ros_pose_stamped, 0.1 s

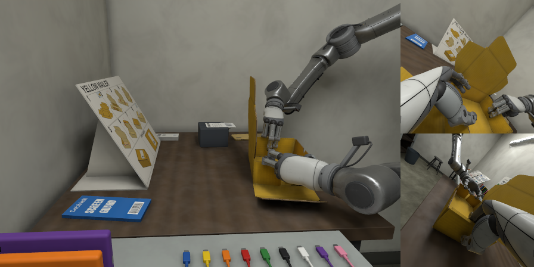R 663 -141 36, 15 24 -96, 9 96 25, 5, tips 17 37 132, 24 56 134, 8 59 134, -11 47 60. L 647 67 77, 4 -98 -17, -100 -4 -4, 56, tips 13 -15 133, 26 -87 136, 7 -87 135, -11 -43 71. Base. Camera 773 759 315, 14 -96 -26, -99 -15 1
right_pose: {position: {x: 0.6628, y: -0.1412, z: 0.0359}, orientation: {x: 0.055, y: 0.988, z: 0.125, w: 0.069}}
right_gripper: {position: 0.0048}
right_thumb: {thumb_x: 0.0165, thumb_y: 0.0368, thumb_z: 0.1318}
right_index: {index_x: 0.0244, index_y: 0.0563, index_z: 0.1343}
right_middle: {middle_x: 0.0076, middle_y: 0.0592, middle_z: 0.1340}
right_ring: {ring_x: -0.0107, ring_y: 0.0470, ring_z: 0.0601}
left_pose: {position: {x: 0.6471, y: 0.0668, z: 0.0768}, orientation: {x: 0.543, y: -0.541, z: 0.473, w: 0.435}}
left_gripper: {position: 0.0556}
left_thumb: {thumb_x: 0.0128, thumb_y: -0.0151, thumb_z: 0.1334}
left_index: {index_x: 0.0257, index_y: -0.0874, index_z: 0.1357}
left_middle: {middle_x: 0.0067, middle_y: -0.0865, middle_z: 0.1345}
left_ring: {ring_x: -0.0114, ring_y: -0.0434, ring_z: 0.0710}
base: {forward: 0.0000, left: 0.0000, turn_left: 0.000}

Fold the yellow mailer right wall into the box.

right_pose: {position: {x: 0.6617, y: -0.1431, z: 0.0224}, orientation: {x: 0.060, y: 0.989, z: 0.120, w: 0.057}}
right_gripper: {position: 0.0001}
right_thumb: {thumb_x: 0.0166, thumb_y: 0.0483, thumb_z: 0.1283}
right_index: {index_x: 0.0230, index_y: 0.0490, index_z: 0.1314}
right_middle: {middle_x: 0.0065, middle_y: 0.0510, middle_z: 0.1304}
right_ring: {ring_x: -0.0106, ring_y: 0.0462, ring_z: 0.0612}
left_pose: {position: {x: 0.6481, y: 0.0665, z: 0.0710}, orientation: {x: 0.545, y: -0.538, z: 0.472, w: 0.437}}
left_gripper: {position: 0.0593}
left_thumb: {thumb_x: 0.0118, thumb_y: -0.0111, thumb_z: 0.1344}
left_index: {index_x: 0.0252, index_y: -0.0869, index_z: 0.1357}
left_middle: {middle_x: 0.0051, middle_y: -0.0875, middle_z: 0.1346}
left_ring: {ring_x: -0.0104, ring_y: -0.0434, ring_z: 0.0710}
base: {forward: 0.0001, left: 0.0000, turn_left: 0.000}
